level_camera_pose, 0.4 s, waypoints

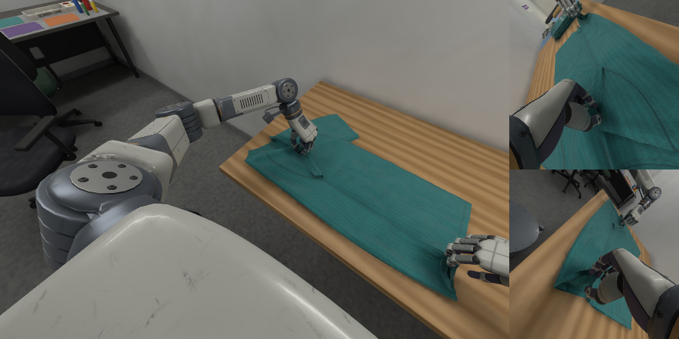R 480 488 74, 9 99 11, -77 0 64, 25, tips 15 27 124, 21 66 125, 4 67 125, -13 66 122, -28 68 109. L 165 534 473, 3 100 4, -77 0 63, 4, tips 15 -33 124, 16 -60 125, 6 -44 74, -10 -40 66, -21 -39 60. Base. Head 39 54. Camera 560, 0 81 58, 100 0 0
R620622268509599511423500564025t500500500i500500500m500500500r500500500l500500500 L541634368503600504423500563004t500500500i500500500m500500500r500500500l500500500 B500500500 E500500

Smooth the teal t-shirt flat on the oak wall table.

R620622268509599511423500564015t500505500i500494500m500494500r500491500l500493500 L541634368503600504423500563000t500493500i501507500r499500500
